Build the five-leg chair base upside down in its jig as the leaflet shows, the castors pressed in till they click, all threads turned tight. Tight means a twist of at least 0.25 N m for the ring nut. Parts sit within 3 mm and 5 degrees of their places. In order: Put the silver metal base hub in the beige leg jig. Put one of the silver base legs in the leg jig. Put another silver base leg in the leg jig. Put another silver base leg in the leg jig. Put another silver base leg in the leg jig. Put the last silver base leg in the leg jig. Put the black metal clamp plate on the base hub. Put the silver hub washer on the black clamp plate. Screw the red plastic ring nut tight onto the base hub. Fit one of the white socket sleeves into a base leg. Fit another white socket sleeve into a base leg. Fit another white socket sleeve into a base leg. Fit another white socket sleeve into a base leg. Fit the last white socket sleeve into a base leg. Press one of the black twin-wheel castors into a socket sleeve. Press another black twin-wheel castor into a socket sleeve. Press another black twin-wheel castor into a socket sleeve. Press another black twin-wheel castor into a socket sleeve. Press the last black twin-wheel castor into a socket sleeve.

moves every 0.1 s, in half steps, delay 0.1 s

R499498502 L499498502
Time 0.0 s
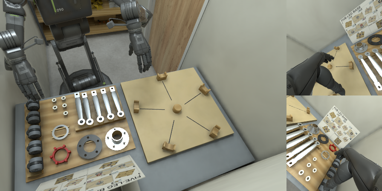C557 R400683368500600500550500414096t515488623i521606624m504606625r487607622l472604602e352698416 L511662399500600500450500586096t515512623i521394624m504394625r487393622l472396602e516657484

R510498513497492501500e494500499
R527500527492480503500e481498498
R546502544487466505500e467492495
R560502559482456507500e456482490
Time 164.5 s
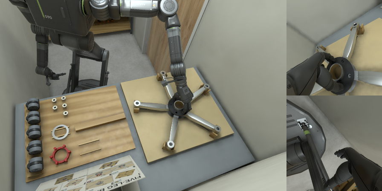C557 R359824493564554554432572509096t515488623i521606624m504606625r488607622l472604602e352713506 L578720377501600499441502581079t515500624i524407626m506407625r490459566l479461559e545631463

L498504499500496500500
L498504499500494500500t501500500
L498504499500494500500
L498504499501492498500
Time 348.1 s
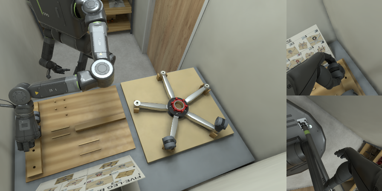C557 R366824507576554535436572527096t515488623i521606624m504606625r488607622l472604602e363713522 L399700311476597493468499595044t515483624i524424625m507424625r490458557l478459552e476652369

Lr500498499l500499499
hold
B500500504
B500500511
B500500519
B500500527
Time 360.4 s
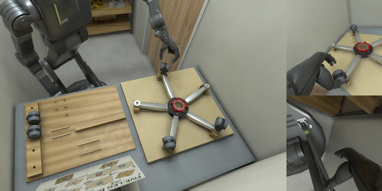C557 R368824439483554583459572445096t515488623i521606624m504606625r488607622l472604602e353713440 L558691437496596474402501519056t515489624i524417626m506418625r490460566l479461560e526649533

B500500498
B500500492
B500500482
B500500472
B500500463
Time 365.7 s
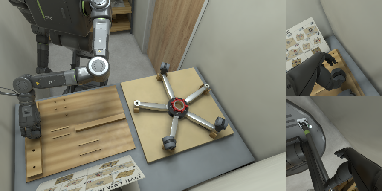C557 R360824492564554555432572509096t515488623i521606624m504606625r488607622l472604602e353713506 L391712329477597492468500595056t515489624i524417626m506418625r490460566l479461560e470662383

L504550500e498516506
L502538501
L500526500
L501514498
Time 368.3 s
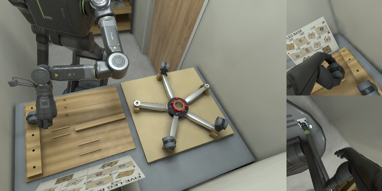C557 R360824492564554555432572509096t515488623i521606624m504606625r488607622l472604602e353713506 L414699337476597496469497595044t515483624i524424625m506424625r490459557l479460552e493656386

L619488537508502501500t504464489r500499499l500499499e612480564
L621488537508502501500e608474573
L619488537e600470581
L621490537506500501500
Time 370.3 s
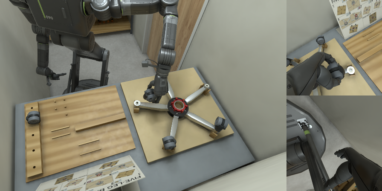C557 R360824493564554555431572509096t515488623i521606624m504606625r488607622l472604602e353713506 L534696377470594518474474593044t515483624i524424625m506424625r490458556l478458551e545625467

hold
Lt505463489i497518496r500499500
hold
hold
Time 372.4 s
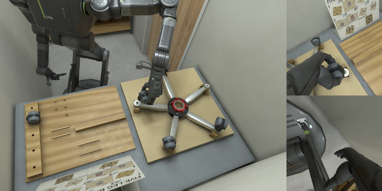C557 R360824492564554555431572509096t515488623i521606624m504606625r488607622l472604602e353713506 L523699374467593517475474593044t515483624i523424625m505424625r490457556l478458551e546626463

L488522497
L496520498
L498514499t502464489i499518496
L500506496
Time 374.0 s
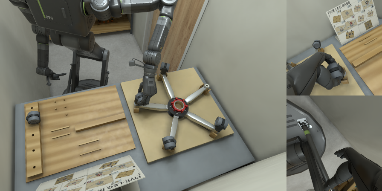C557 R360824492564554555431572509096t515488623i521606624m504606625r488607622l472604602e353713506 L521706377474596493473499596044t514483624i523424625m505424625r490457556l478458551e545624471

hold
L496504498t504458485i499521495m500521493
L496510498t505453481i498524494m500523492
L493518497t505452480i498525493m500524491
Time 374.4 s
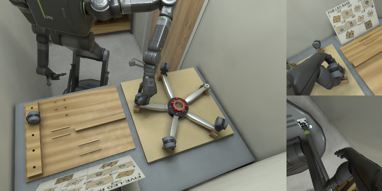C557 R360824493564554555431572509096t515488623i521606624m504606625r488607622l472604602e353713506 L520707377475596493473500596043t514483624i524424625m506424625r490457556l478458551e545624470

L489520495
L488524497
L486530498
L484534497
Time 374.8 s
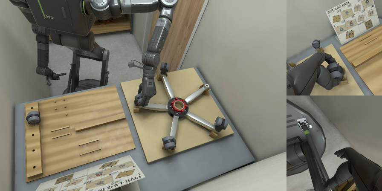C557 R360824493564554555431572509096t515488623i521606624m504606625r488607622l472604602e353713506 L520708376475596492473501596043t512482624i524425625m506424625r490457556l478458551e545626469

L484536497
hold
hold
L492518503
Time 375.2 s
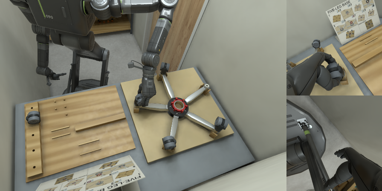C557 R360824493564554555431572509096t515488623i521606624m504606625r488607622l472604602e353713506 L520709376475597492472501596043t512483623i524425625m506425624r490457556l478458551e545626468

L498502504
L498500504
L497500503
hold
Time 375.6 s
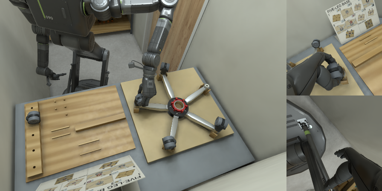C557 R360824492564554555431572509096t515488623i521606624m504606625r488607622l472604602e353713506 L520708376475596493473500596043t512483624i524425625m506425625r490457556l478458551e545625469

hold
L496496498
L495490496
hold
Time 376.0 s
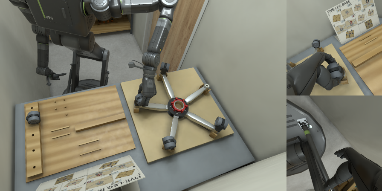C557 R360824492564554555431572509096t515488623i521606624m504606625r488607622l472604602e353713506 L520708376474596493473500596043t513483624i524425625m506424625r490457556l478458551e545625469

hold
Lt505462489i498519496m499519494
Lt501487498i499506499m500507499
Lt500501500i500499500m500499500
Lt500501500i500499500
Lt500501500i500498500m500498500
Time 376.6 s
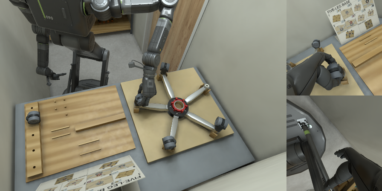C557 R360824493564554555431572509096t515488623i521606624m504606625r488607622l472604602e353713506 L520708376474596493473500596047t512486624i524424625m506423625r490457556l478458551e545625469

Lt501501500i500498500m500498500
Lt501505500i500494500m500495500r500501501l500501501
Lt502505500i500493500m500493500r500500503
Lt502502500i500496500m500496500r500502506l501502505
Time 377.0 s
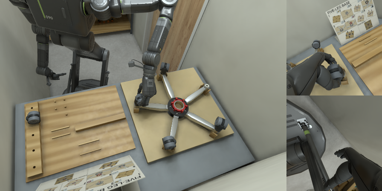C557 R360824493564554555431572509096t515488623i521606624m504606625r488607622l472604602e353713506 L520707376474596493473500596052t513488624i524421625m506420625r490457556l478459551e545625469

Li499500500m500501500r500501503l501501504
L498496499t501498500m500502500r500503504
L498480499i500501500m500501500r500502504l500500502
L496458498
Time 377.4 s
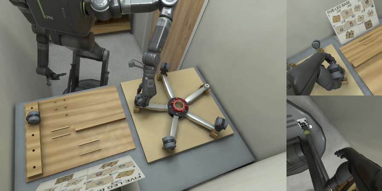C557 R360824492564554555431572509096t515488623i521606624m504606625r488607622l472604602e353713506 L520707376474596493473500596057t515490624i523417625m506418625r490459561l479460555e545625469

L486434496l500500502e496490524
L470422494r500499501l500500502
L432438486r500499501
L398464479
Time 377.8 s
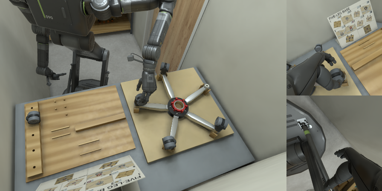C557 R360824493564554555431572509096t515488623i521606624m504606625r488607622l472604602e353713506 L517695375475596493473500596056t515489624i524418625m506418625r490460565l478460558e544623473

L379484471l501500501
L378494471500498500500
L379500473
L378500475
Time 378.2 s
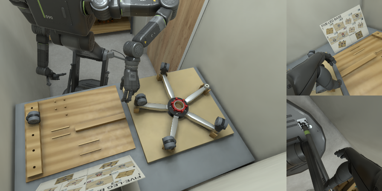C557 R360824492564554555431572509096t515488623i521606624m504606625r488607622l472604602e353713506 L494690370475597493473500596056t515489624i524418625m506418625r490460566l479460559e546629459

L375502476501500498500
L376504474
L376506474500498500500
L378508475500498500500e430546371
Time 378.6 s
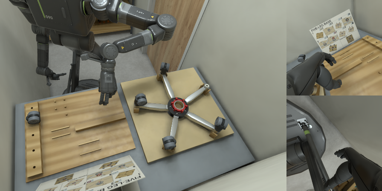C557 R360824492564554555431572509096t515488623i521606624m504606625r488607622l472604602e353713506 L465691364475597493472500596056t515489624i524418625m506418625r490460566l479460559e538643425

L378510475e415538376
L376510474
L378512475
L378512475
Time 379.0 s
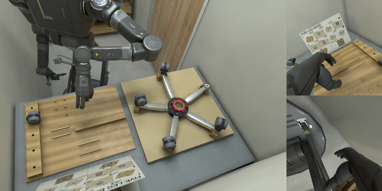C557 R360824492564554555431572509096t515488623i521606624m504606625r488607622l472604602e353713507 L443693359475597493471499596056t515489624i524418625m506418625r490460566l479460559e524649406

L376516474501498498500
L378518475e377520436
L380518476e382514451
L381518477e383514462
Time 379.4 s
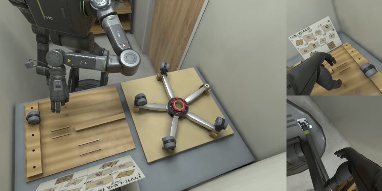C557 R360824493564554555431572509096t515488623i521606624m504606625r488607622l472604602e353713506 L417696354476597494470499595056t515489624i524418625m506418625r490460566l479460559e499655389

L387522479e387516473
L400520480e396512483
L419516485497498501500e421508492
L444514489
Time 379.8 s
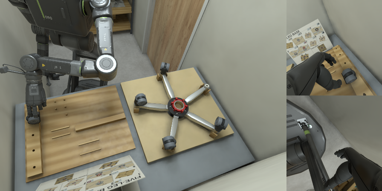C557 R359824492564554555432572509096t515488623i521606624m504606625r488607622l472604602e353713506 L393700349477597494470499595056t515489624i524418625m506418625r490460566l479460559e476658382

L473514492500500500500
L493514497
L503510499
L504506500
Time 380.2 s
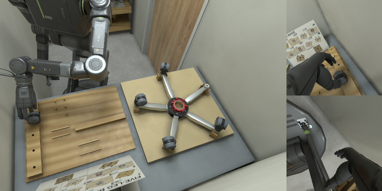C557 R359824492564554555432572509096t515488623i521606624m504606625r488607622l472604602e353713506 L385704348477597493470500595056t515489624i524418625m506418625r490460566l479460559e467660382

L503502499
hold
hold
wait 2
L504500500
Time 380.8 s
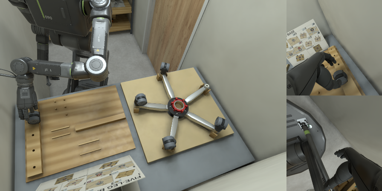C557 R359824492564554555432572509096t515488623i521606624m504606625r488607622l472604602e353713506 L385704348477597493470500595056t515489624i524418625m506418625r490460566l479460559e468660382

hold
hold
hold
L500512500
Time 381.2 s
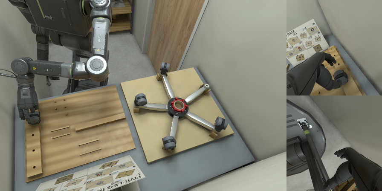C557 R359824492564554555432572509096t515488623i521606624m504606625r488607622l472604602e353713506 L386705348477597493470500595056t515489624i524418625m506418625r490460566l479460559e468660382

L501528503500498500500
L501546503
L501554503500498500500
L502554501e497522507
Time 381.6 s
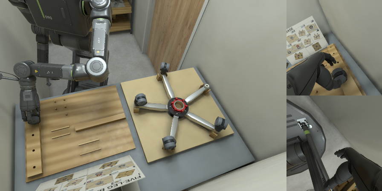C557 R359824492564554555432572509096t515488623i521606624m504606625r488607622l472604602e353713506 L386712348477597493469500595056t515489624i524418625m506418625r490460566l479460559e468663383

L500550500e497518507
L500540500
L501528498
L501514498
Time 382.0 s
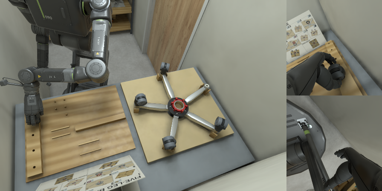C557 R359824493564554555432572509096t515488623i521606624m504606625r488607622l472604602e353713506 L386722348477597492468500595056t515489624i524418625m506418625r490460566l479460559e467668385

L500504500
hold
hold
Lt500497500i500503500m500503500
Lt500495500i500505500m500505500
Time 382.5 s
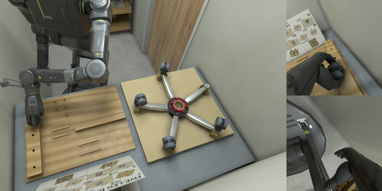C557 R359824492564554555432572509096t515488623i521606624m504606625r488607622l472604602e353713506 L386723348477597492468500595055t515488624i524418625m506418625r490460566l479460559e467669386

Lt500495500i500505500m500505500
Lt500495500i500505500m500505500
Lt500501500i500502500m500502500
Lt501488498i499506499m500506498r500500499l500500499
Lt502474495i499511498m500511497r500500497l500500497
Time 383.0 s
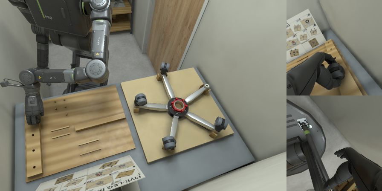C557 R359824492564554555432572509096t515488623i521606624m504606625r488607622l472604602e353713506 L386723348477597492468500595048t515486624i524423625m506423625r490460566l479460559e467669386

Lt503463490i498517497m499516495
L503496499t503465490r500500497l501500498
L503480499t503464489i498519496m499518494r500500497l501499498
L507460499500498500500l500500498
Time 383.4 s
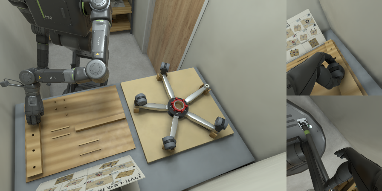C557 R359824492564554555432572509096t515488623i521606624m504606625r488607622l472604602e353713506 L386722349477597493468500595044t515482624i523423625m506424625r490460562l479460556e467669386

L528442501500492500500r500500497l500500498
L554434502502484501500e542468490
L585446506504476502500r500499497l500499498
L608460508504470502500
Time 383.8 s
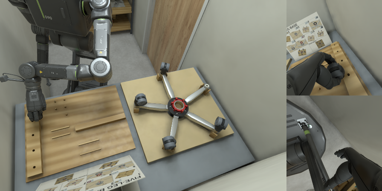C557 R359824492564554555432572509096t515488623i521606624m504606625r488607622l472604602e353713506 L396709349477597491458499591044t515482624i523423625m505424625r491460559l479460553e476663384

L622470510504466502500
L622472510504466502500r499499499l500499498e585488520
L620472511504466502500e584482523
L618472510504466502500e579482528
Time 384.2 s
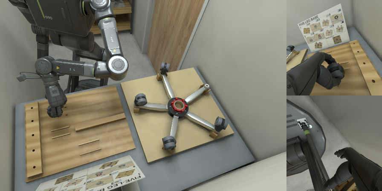C557 R360824492564554555432572509096t515488623i521606624m504606625r488607622l472604602e353713506 L419704351478597488440496580044t515482624i523423625m505424625r490459557l478459551e490662387

L619472513504464502500r500499499e585482535
L620472515504464502500
L617472516504466502500
L617474516504466502500
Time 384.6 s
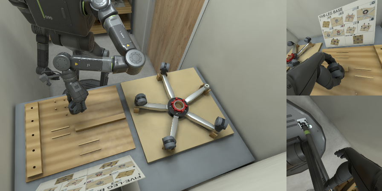C557 R360824492564554555432572509096t515488623i521606624m504606625r488607622l472604602e353713506 L448697355480597484420493559044t515482624i523423625m505424625r490458556l478458551e512657397

L616474518504466502500e576472557
L616472520504464502500e574464561
L615472522503464503500e571462568
L614472524501466503500e566460574
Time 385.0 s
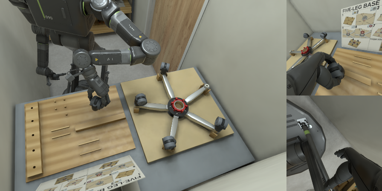C557 R360824492564554555431572509096t515488623i521606624m504606625r488607622l472604602e353713506 L473692360482596481407490536044t515482624i523423625m505424625r490458556l478458551e528650411

L613474525501466503500
L613474527501464503500
L612474529501466503500
L613472532501466503500t502465489m500518495r500499500
